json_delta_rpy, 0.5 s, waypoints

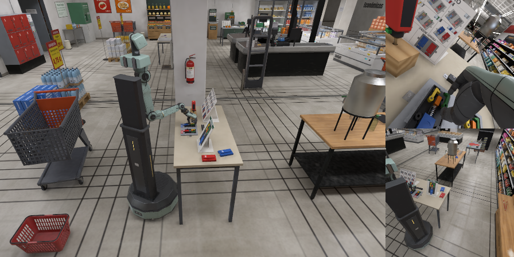R 480 -292 909, 1 -1 -100, 49 -87 1, 23, tips 19 27 148, 20 85 150, 8 52 82, -13 50 72. Base. Camera -1421 -1208 2133, 77 37 -52, 43 -90 0

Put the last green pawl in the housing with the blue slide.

{"arm": {"position": {"x": 0.0, "y": 0.0, "z": -7.0}, "grip": 0.07, "thumb": {"thumb_x": 0.0, "thumb_y": 4.3, "thumb_z": -0.7}, "index": {"index_x": 0.3, "index_y": -4.7, "index_z": -1.5}, "middle": {"middle_x": 0.0, "middle_y": 0.1, "middle_z": -0.5}, "ring": {"ring_x": 0.0, "ring_y": 0.0, "ring_z": -0.8}}, "base": {"forward": -0.2, "left": 0.0, "turn_left": 0.0}}
